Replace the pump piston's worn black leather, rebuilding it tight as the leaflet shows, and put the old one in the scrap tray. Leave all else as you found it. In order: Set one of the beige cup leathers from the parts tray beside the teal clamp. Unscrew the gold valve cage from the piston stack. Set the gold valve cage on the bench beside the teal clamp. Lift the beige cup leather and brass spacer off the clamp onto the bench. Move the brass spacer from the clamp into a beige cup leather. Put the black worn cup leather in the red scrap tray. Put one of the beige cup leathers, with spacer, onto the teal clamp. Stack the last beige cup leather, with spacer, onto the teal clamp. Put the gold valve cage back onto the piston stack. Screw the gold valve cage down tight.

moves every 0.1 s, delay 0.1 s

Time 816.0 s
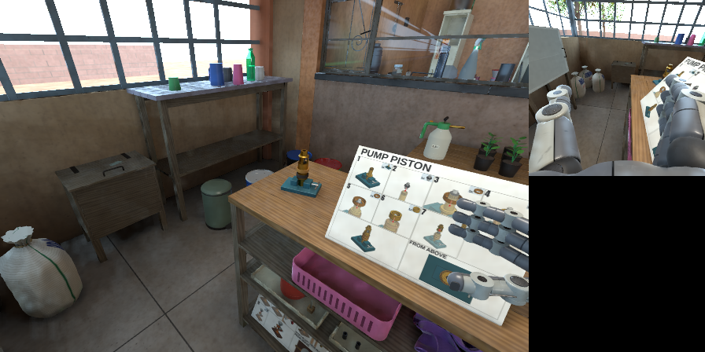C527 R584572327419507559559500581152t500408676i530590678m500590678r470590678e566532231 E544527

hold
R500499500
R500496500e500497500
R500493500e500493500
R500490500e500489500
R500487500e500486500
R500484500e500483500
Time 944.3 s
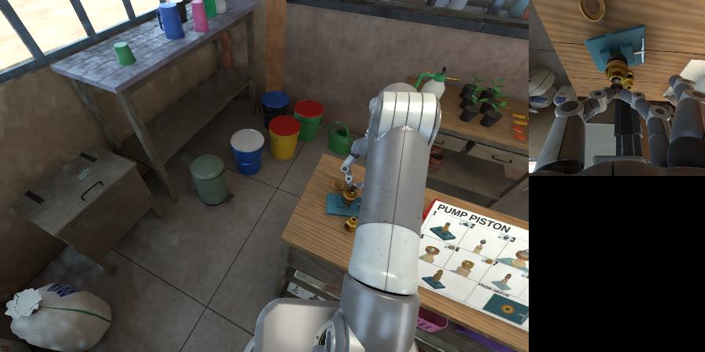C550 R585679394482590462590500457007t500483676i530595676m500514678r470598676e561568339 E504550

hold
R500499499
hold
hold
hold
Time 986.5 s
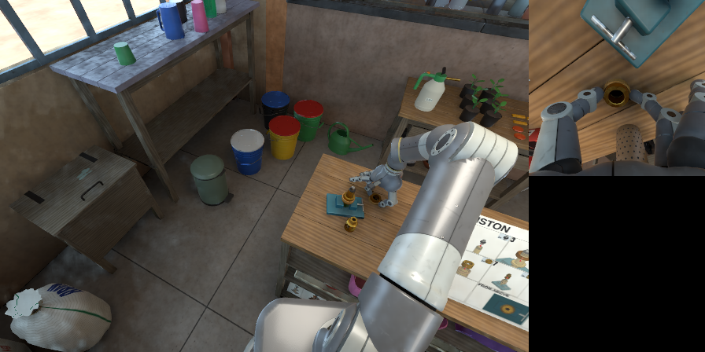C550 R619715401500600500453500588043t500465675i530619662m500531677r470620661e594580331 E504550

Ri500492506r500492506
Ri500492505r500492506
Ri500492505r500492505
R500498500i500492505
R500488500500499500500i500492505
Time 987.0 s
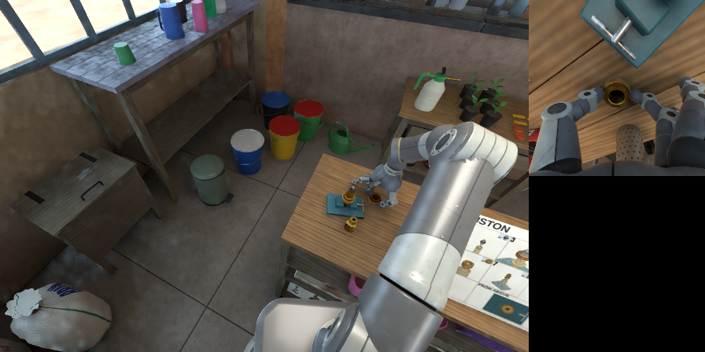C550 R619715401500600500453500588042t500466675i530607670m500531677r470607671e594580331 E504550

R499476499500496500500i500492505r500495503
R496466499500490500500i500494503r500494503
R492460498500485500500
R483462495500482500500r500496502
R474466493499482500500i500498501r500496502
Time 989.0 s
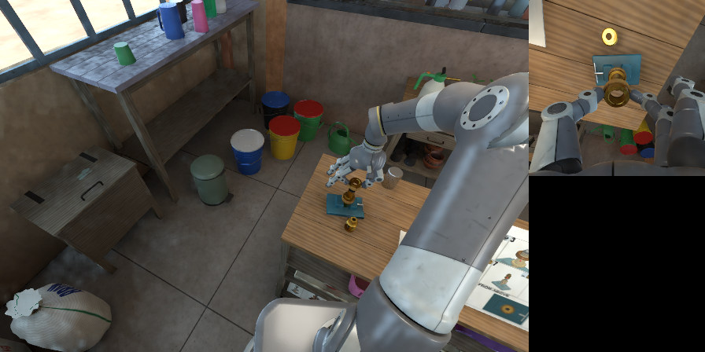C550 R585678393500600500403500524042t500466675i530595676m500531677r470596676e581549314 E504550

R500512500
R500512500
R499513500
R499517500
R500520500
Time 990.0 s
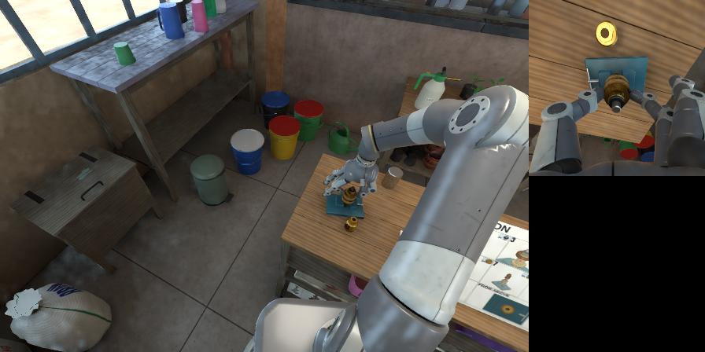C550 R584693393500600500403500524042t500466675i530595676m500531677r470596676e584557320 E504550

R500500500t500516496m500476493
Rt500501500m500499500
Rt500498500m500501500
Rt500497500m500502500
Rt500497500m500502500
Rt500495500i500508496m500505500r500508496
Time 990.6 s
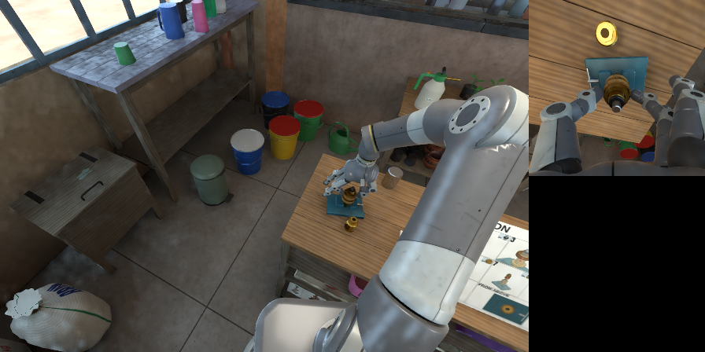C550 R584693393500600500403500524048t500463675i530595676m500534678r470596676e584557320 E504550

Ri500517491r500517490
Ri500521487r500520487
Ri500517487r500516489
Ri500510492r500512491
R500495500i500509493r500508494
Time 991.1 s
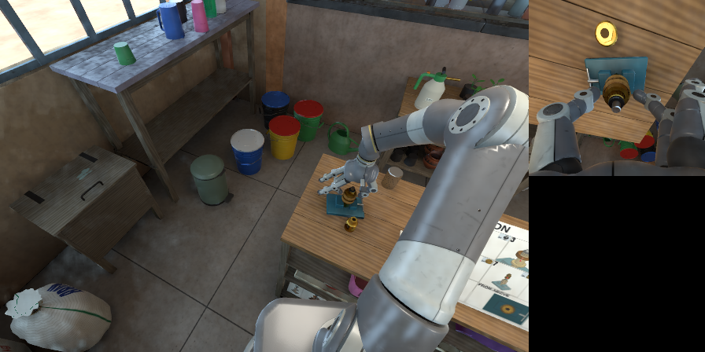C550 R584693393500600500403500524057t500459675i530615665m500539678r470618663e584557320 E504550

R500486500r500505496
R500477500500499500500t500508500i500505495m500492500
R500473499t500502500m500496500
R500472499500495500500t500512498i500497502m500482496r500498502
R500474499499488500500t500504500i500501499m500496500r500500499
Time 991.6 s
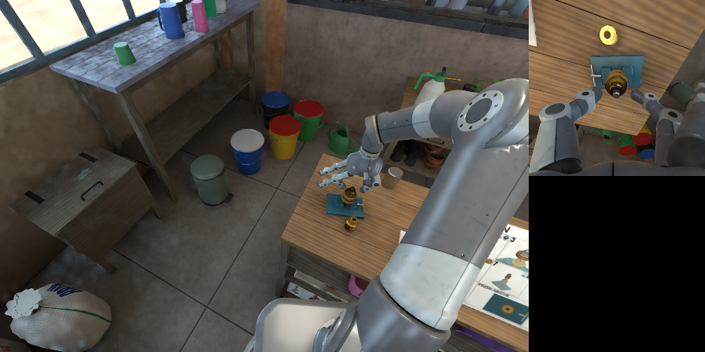C550 R584683393500600500403500522048t500463675i530624658m500534678r470624657e583552316 E504550

R500480494499484500500t500504501m500497501
R501490487500483500500t500503501
R500501481500483500500t500503500i500501500m500495499r500503497
R500510480500483500500t500515496i500496504m500477492r500501499
R500516481500483500500t500503499i500500501m500495499r500505496
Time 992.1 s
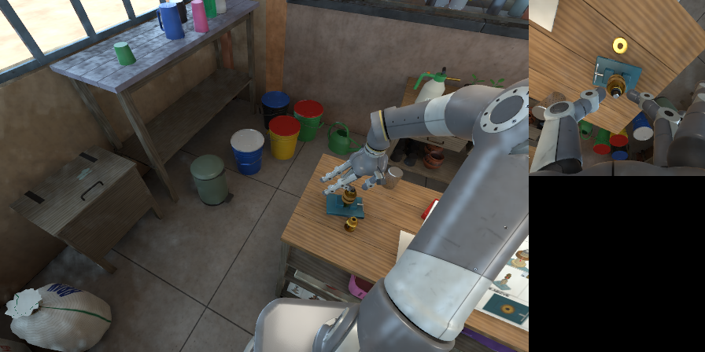C550 R584677386500600500400500491032t500470675i530625657m500525677r470620661e583547309 E504550

R501518481499484500500t500498501i500501499m500507503r500503497
R500517481499484500500r500505496
R500517481500483500500r500505496
R500517481500483500500i500503497
R501517481500483500500m500501500
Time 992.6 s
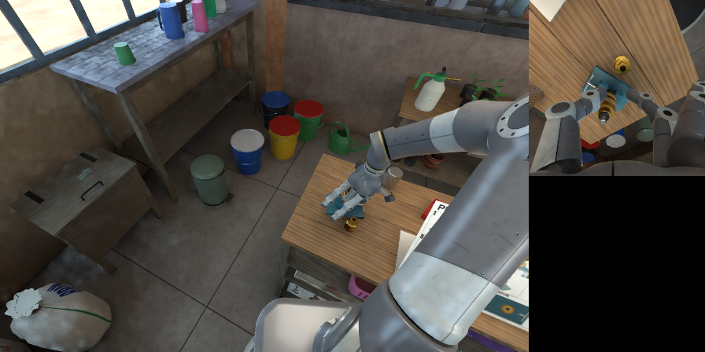C550 R585687376500600500409500459033t500471676i530622659m500527678r470623659e587547306 E504550

R501515483500484500500
R500512485500488500500
R499508490500492500500
R500504496
hold
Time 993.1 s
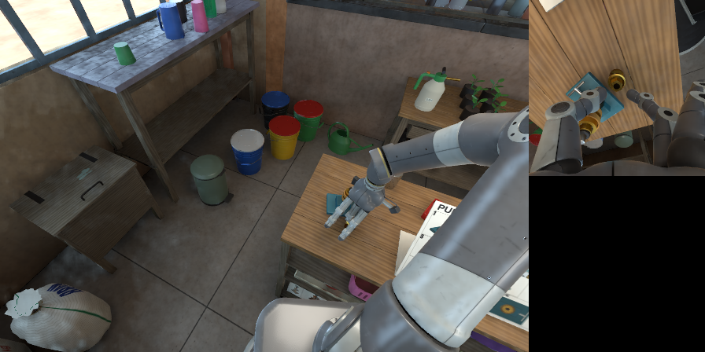C550 R585693368500600500421500439034t500470676i530622659m500527678r470625657e590548305 E504550

hold
hold
R500502501
R500506501
R500515501
R500521501
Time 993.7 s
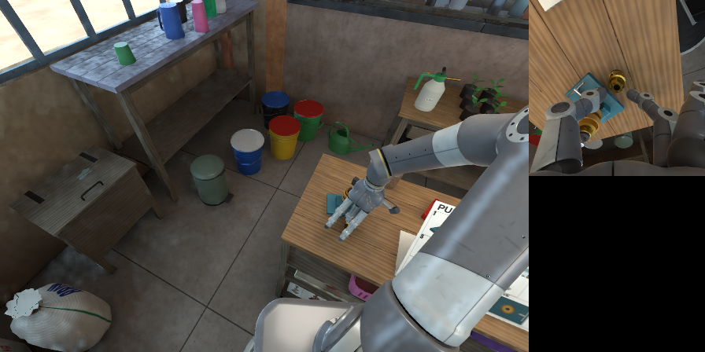C550 R585695368500600500420500439034t500470676i530622659m500527678r470625657e591549305 E504550

R500519500
R500512500
R499505500
hold
hold
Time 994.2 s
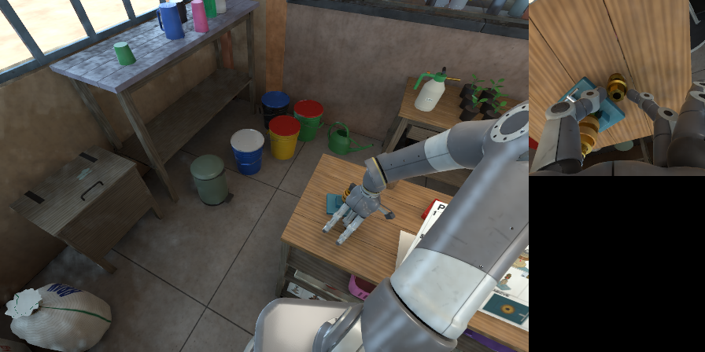C550 R585703369500600500420500439034t500470676i530622659m500527678r470625657e592554310 E504550

Rt500504500i500502498m500495500
Rt500512500m500488500
Rm500488500
Rt500503499m500494498r500499501
Rt500510495i500500499m500481491r500496503
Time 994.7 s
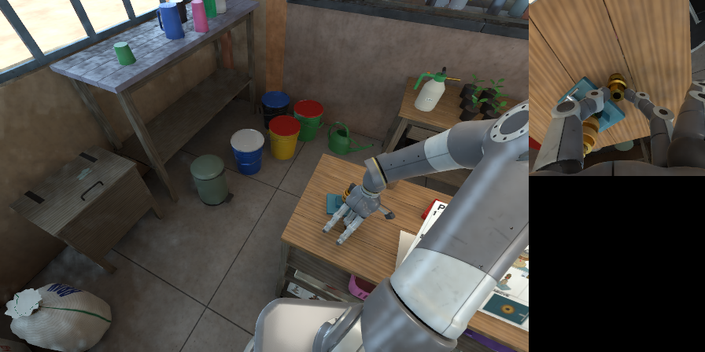C550 R585703369500600500420500439020t500477676i530621660m500521679r470625657e592554310 E504550

Rt500521490i500497502m500465481r500493506
R500500500t500529486i500494505m500458475r500493506
Ri500495504r500492506
Rt500528487i500496503m500456475r500492506
Ri500496503m500456474r500492506
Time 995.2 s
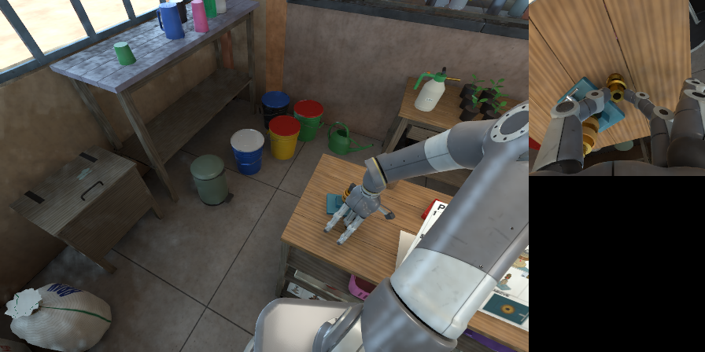C550 R585703368500600500420500439017t500479675i530613667m500519678r470615665e592554310 E504550

Rr500492505
R501499500500500500500i500497502r500492505
R501490500
R500478500500498500500r500493504
R499466501500494500500
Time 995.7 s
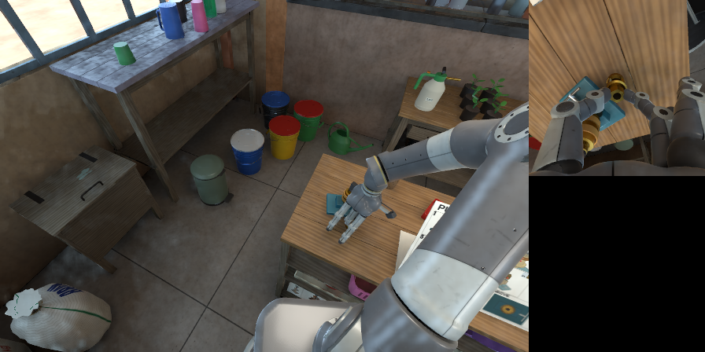C550 R585700368500600500421500439017t500479675i530608670m500519678r470604672e592553309 E504550

R499457502500490500500
R500453508500488500500
R500454514500488500500i500499500r500498501
R499458523499488500500
R499462531499488500500i500498501
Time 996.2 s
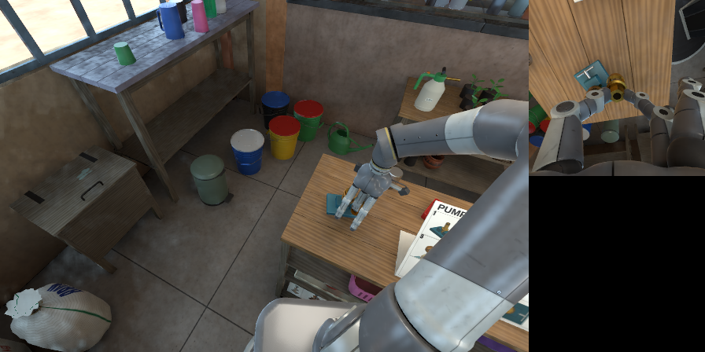C550 R585676373500600500434500425017t500479675i530607671m500519678r470599675e588543298 E504550

R499468537500488500500i500494503r500499500
R500476538500488500500e506512515
R500490531500490500500i500495503r500498500e507514517
R501501520500493500500i500495502r500497501
R500503509
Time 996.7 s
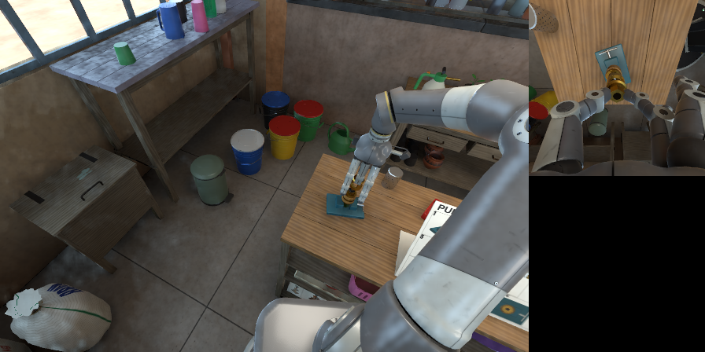C550 R585665391500600499452499412017t500479675i530601674m500519678r470596676e589547304 E504550

hold
R500499500i500497501
R500499500501500500500
hold
hold
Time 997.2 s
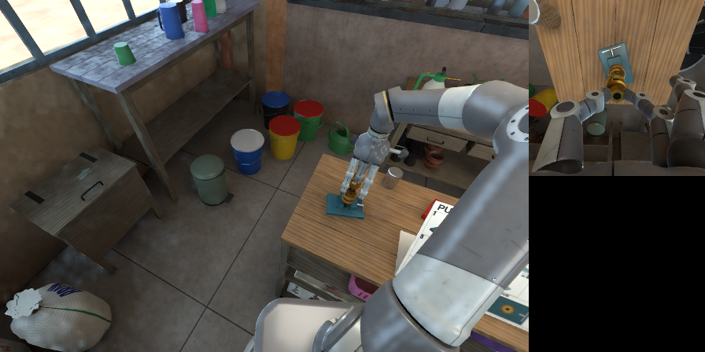C550 R585665392500600500453500411017t500479675i530595676m500519678r470595676e590549306 E504550

R500506498
R499514498
R499515499
R499512499
R499509499
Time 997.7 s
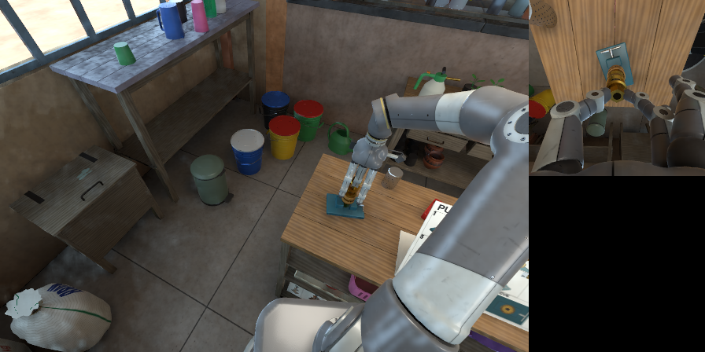C550 R584671392500600500453500412017t500479675i530595676m500519678r470595676e591550307 E504550

R500507500
R500506500
R500505499
R500503499
hold
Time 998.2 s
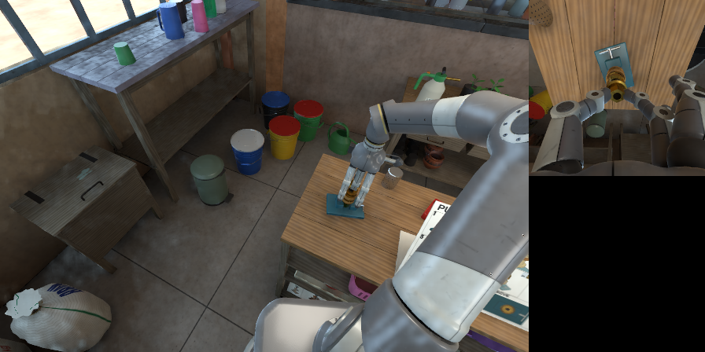C550 R584675392500600500453500412017t500479675i530595676m500519678r470595676e591552308 E504550

hold
R500500500500508500500
R501500501500516500500
R501500501500518500500
R501500502500520500500
R501500500500532500500
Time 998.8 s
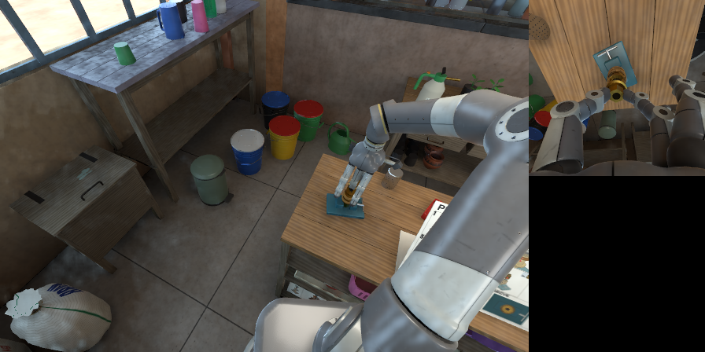C550 R585675392500600500437500422017t500478675i530595676m500518677r470595676e590552309 E504550

R500500500500544500500
R500500500500550500500
R501500499500551499500
R501500499500550499500
R501500499500550500500e489495503
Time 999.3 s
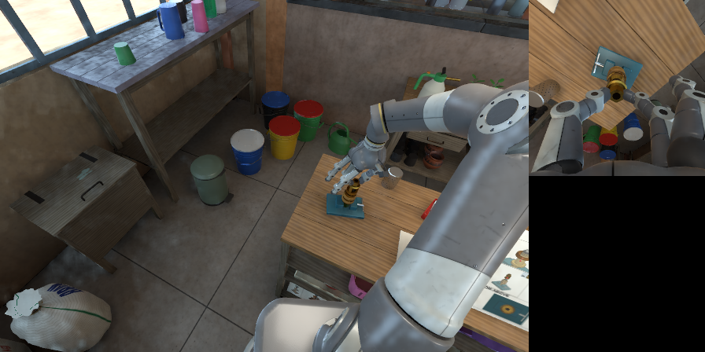C550 R584675393500600500400499492017t500478675i530595676m500518677r470595676e584549312 E504550

R501500499500551500500
R501500499500551499500
R500500499500550499500
R501500499500550500500
R501500499500551500500
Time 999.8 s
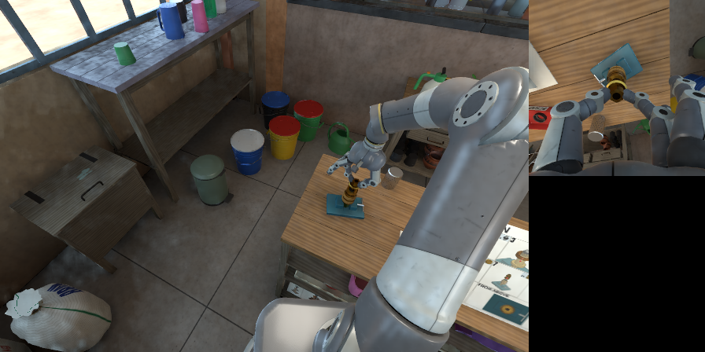C550 R585675393500600500438500578017t500478675i530595676m500518677r470595676e576547314 E504550

R500500499499551500500
R500500499499550500500
R500500499500550500500t500529486m500457476
R500499498500550500500e488499503
R500499499499550500500
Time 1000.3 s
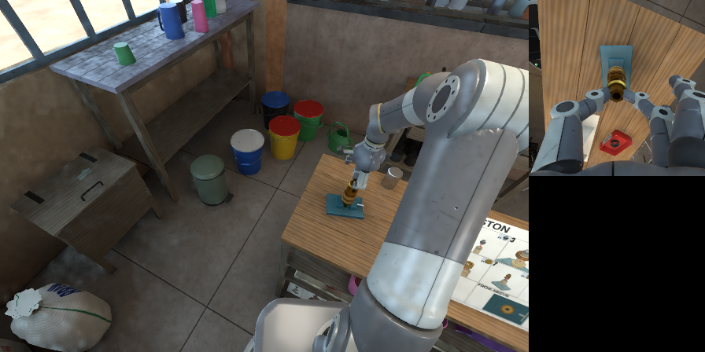C550 R585675393500600501531499595017t500478675i530595676m500518677r470595676e568545316 E504550

R500500499499551500500
R500500499500551500500
R500500499500550500500
R500500499500550501500
R500499499500550501500
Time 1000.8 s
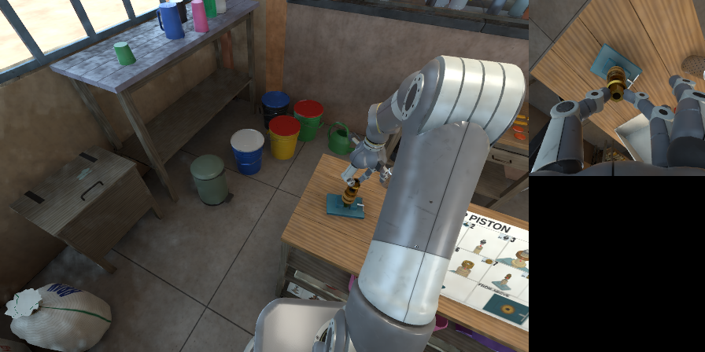C550 R585675393500600501596499527017t500478675i530595676m500518677r470595676e560544319 E504550

R500499499499550500500
R500500499499551500500
R500500499500551501500
R500499499501550501500e488502504
R500500499500550500500
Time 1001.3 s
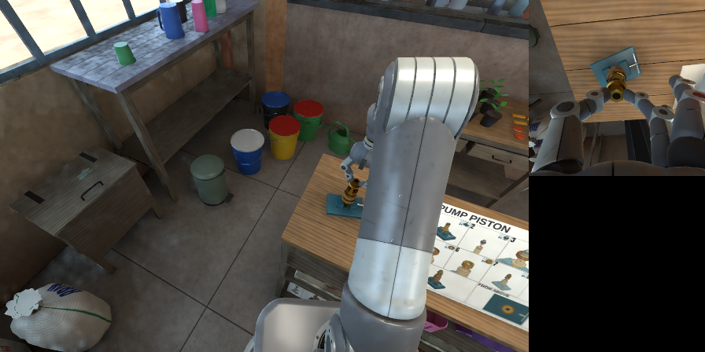C550 R585675392500600500576500435017t500478675i530595676m500518677r470595676e551546322 E504550

R500500499500550500500
R500499499500550500500
R500500499500551500500
R500500499501551500500e485505505
R500499499501550500500
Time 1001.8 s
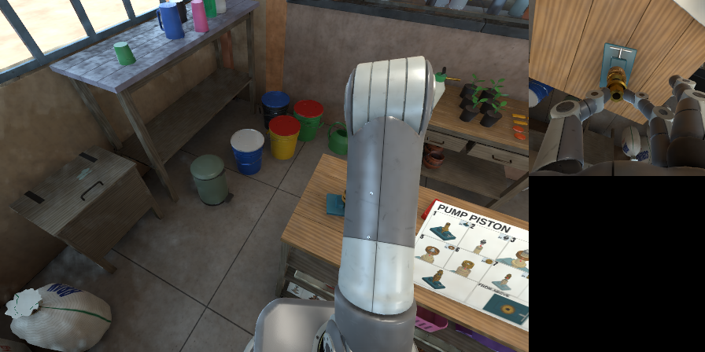C550 R585675392500600499488499401017t500478675i530595676m500518677r470595676e541548325 E504550

R500500499500546500500t500522490m500467484
R500500500500528500500t500508497m500488496
Rt500499500m500501500e493503503
Rt500498500m500502500
R500500500500495499500t500497500m500502500e495502501
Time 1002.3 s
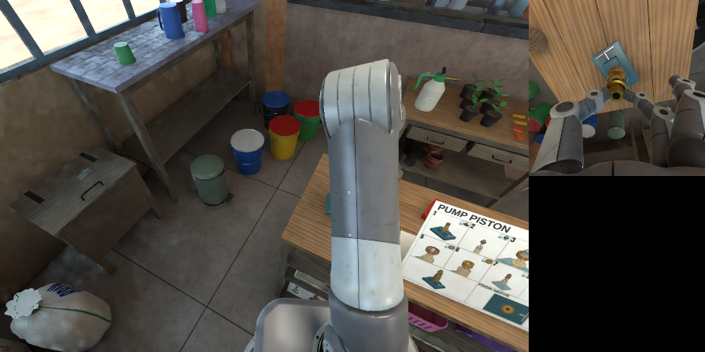C550 R585675393499600500431500428020t500477675i530595676m500520678r470595676e534551328 E504550

R500500499500478500500t500496500m500503500
R500500499500459500500t500494500i500514493m500506500r500514492
R501500500500451500500t500495500i500517491r500517491
R500500500500449500500t500498500i500517490r500517490
R500499501500449500500i500516489r500514490
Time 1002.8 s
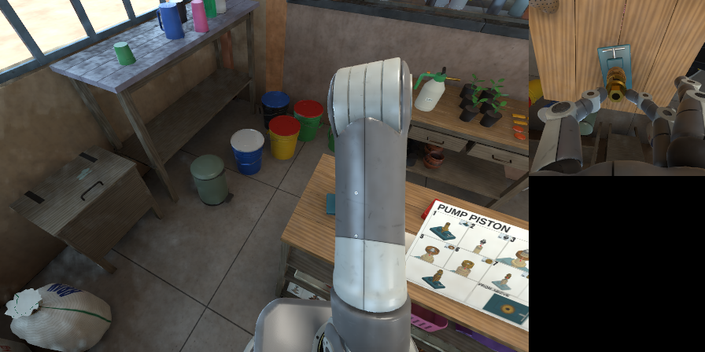C550 R585675392500600500477500403032t500471676i530606671m500526678r470606671e538549326 E504550

R500500500500450500500i500513490r500513490
R500500500500450500500i500509493
R500500500500450500500r500506496
R500499500500450501500i500504496
R500499500500450501500i500503497r500501499
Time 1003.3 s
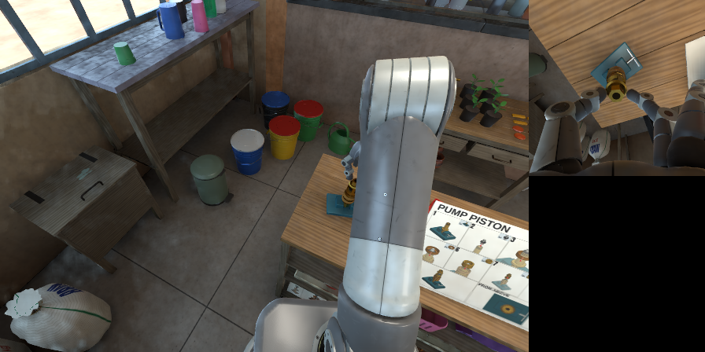C550 R585675393501600500568499427034t500470676i530622659m500527678r470623658e547546323 E504550

R500500500500450500500i500503497
R500500499500450500500i500504496
R500500500500450500500e520497493
R500500500500450500500
R501500500500450501500
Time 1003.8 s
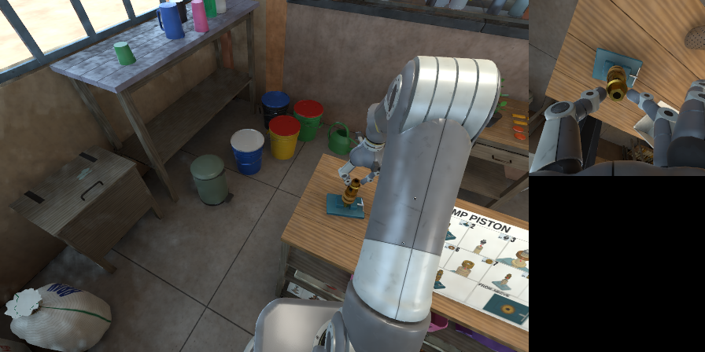C550 R585675393501600500599499517034t500470676i530622659m500527678r470624657e557545320 E504550

R500500500500450501500
R500500500500450500500
R500500499500450500500
R500500499500450500500
R500500500500450500500
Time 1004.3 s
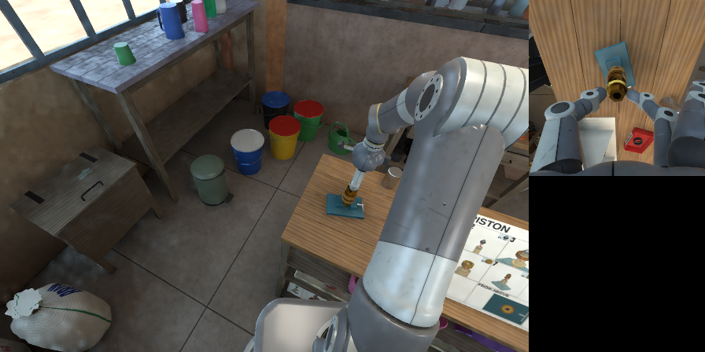C550 R585675393500600500541500591034t500470676i530622659m500527678r470624657e566545317 E504550

R500500500500450500500
R500500500500451500500
R500500500500451500500
R500500500500450500500
R500500500500450500500
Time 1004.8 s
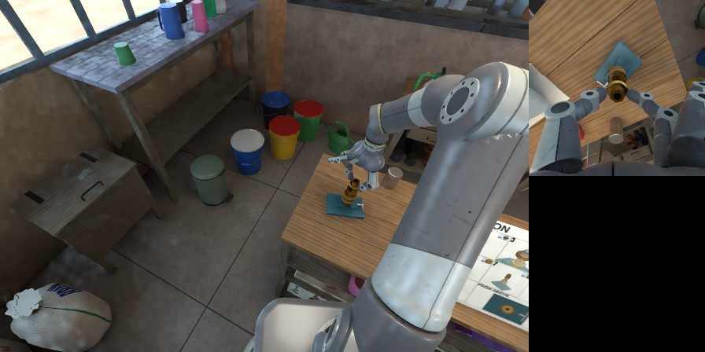C550 R585675392500600500448500585034t500470676i530622659m500527678r470624657e573546314 E504550

R501500500500450500500
R501500500500450499500
R500500500500450499500
R499500500500450500500
R500499500500450500500
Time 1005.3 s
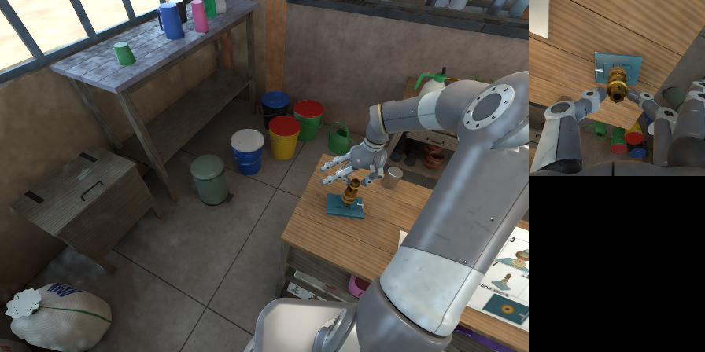C550 R585675392500600500400500504034t500470676i530622659m500527678r470624657e581548312 E504550

R500500500499450500500e519509495
R500500500499454500500
R501500500500472500500
hold
R499500500500499500500
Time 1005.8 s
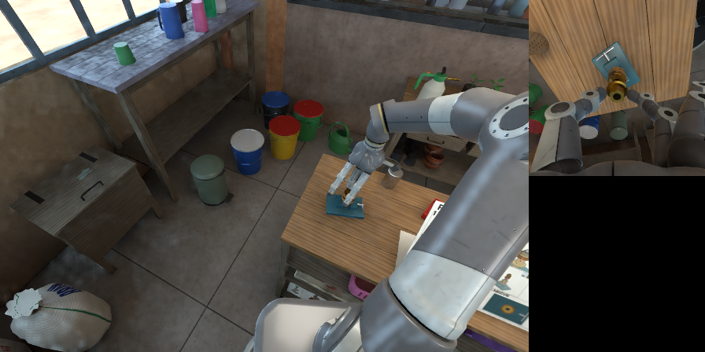C550 R585675392500600500430500428034t500470676i530622659m500527678r470624657e589551310 E504550

hold
hold
R500499500500500500500t500504500i500503497m500496500
R500499501500499500500t500511500m500489500
Rt500511500m500489500
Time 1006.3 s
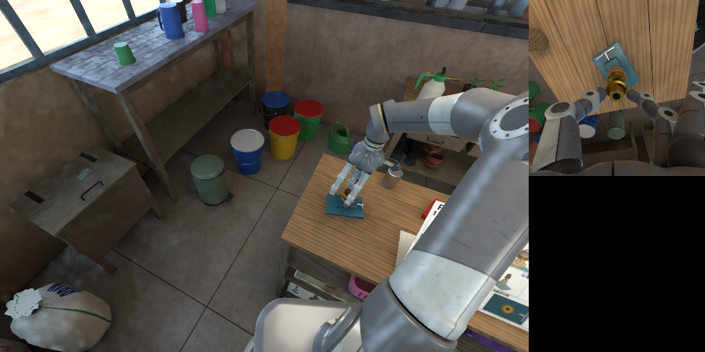C550 R585675392500600500431500427033t500471676i530622659m500527678r470624657e589551310 E504550

Rt500503499i500503497m500496499
Rt500510495i500501499m500482492r500495504
R500501500500504500500t500521490i500497502m500466482r500493506
R500500500500522500500t500528486i500494505m500458475r500492506
R500499500500541500500t500526487i500493505m500459476r500492506e492495502
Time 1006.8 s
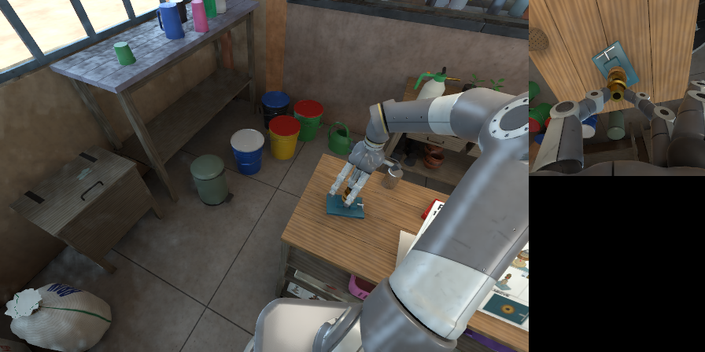C550 R585675393500600500430500429018t500478675i530619662m500519677r470621660e589551310 E504550

R500499500500550500500t500527487i500495503m500458476r500492506
R500499500501552500500i500496503r500492505
R500499500500552500500i500493505r500492505
R500499500500551500500r500492505
R500499500500551500500i500499501r500492505
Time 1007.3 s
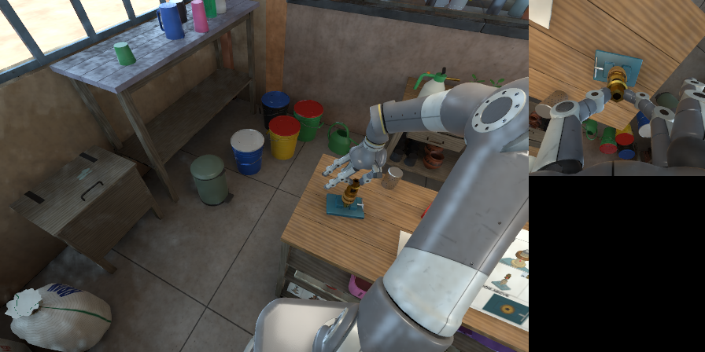C550 R585675393500600500401500512017t500479674i530610669m500519677r470608669e583549312 E504550

R500499500500551499500r500492504
R500499500500551499500r500492504
R501499500500551500500
R501499500500551500500
R501499500500551500500e488498503
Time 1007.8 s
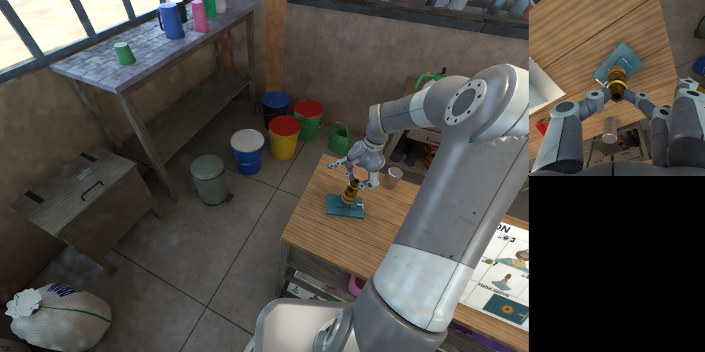C550 R585675393500600500456500590017t500479674i530607671m500519677r470597675e574546315 E504550

R501499500500551500500
R501499500500551500500
R500499500500551500500
R500499500500551500500
R501499500500551500500
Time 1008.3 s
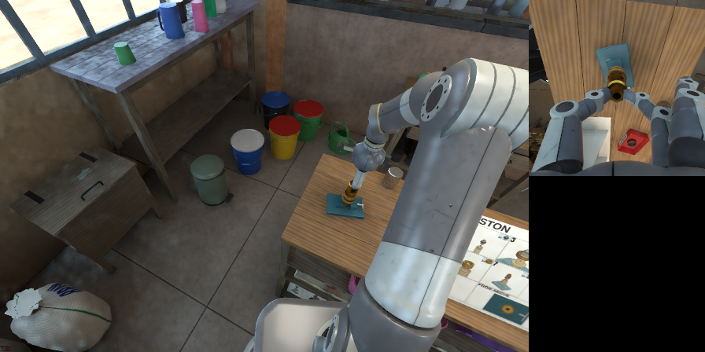C550 R585675393500600500551500586017t500479674i530607671m500519677r470596676e566545317 E504550

R501499500500551500500
R500499500500551500500
R500499500500551500500
R501499500500551500500
R501499500500551500500e488501504
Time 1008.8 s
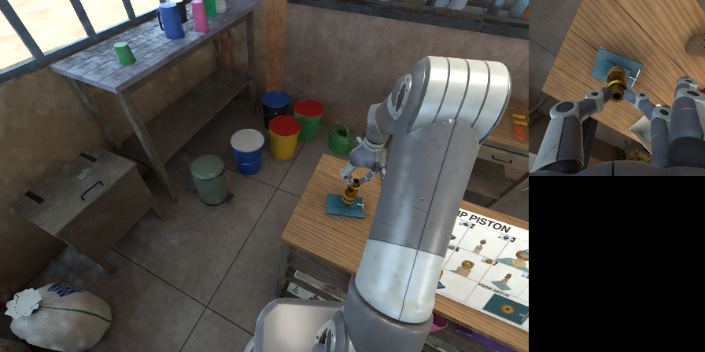C550 R585675393500600500600500504017t500479674i530607671m500519677r470596676e557545320 E504550

R500499500500551500500
R500499500500551500500
R500499500500551500500
R500499500500551500500
R500499500500551500500
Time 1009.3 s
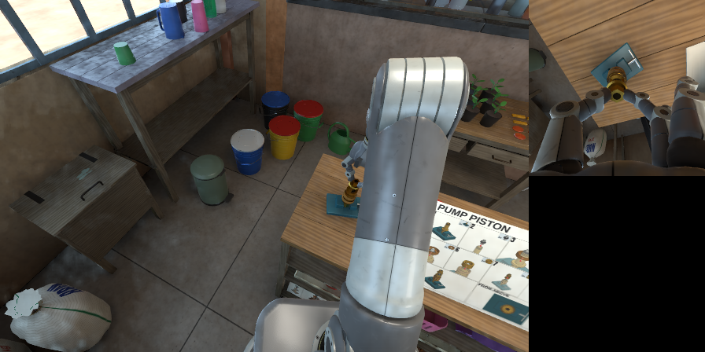C550 R585675393500600500557500418017t500479674i530607671m500519677r470596676e549546323 E504550

R500499500500551500500
R500499499500551500500
R500499499500551500500
R500500500500551500500e484506506
R500499500500547500500t500521491i500501499m500467484r500499500
